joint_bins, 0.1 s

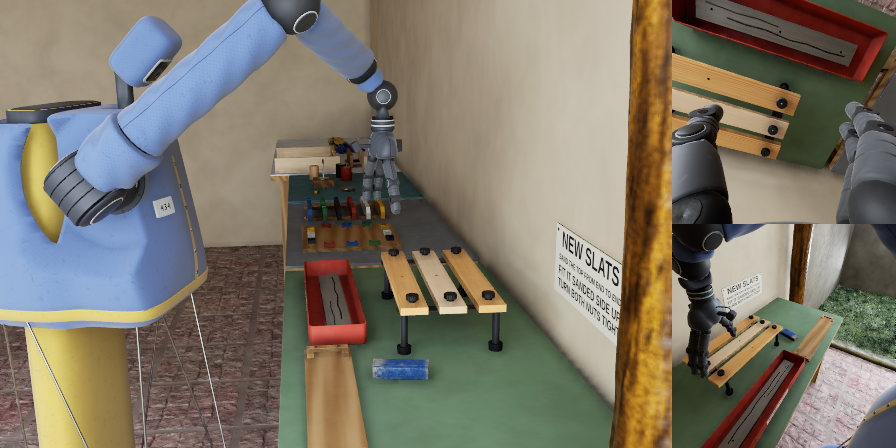R joints 131 -5 -109 97 -63 38 75, 614 262 268, 0 -1 -100, -49 87 0, 152, tips 0 -92 176, 15 90 178, -15 90 178. Torso joints 599. Base. Camera 925 -1608 650, -22 95 -23, 97 22 -3

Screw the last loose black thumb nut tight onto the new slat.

done
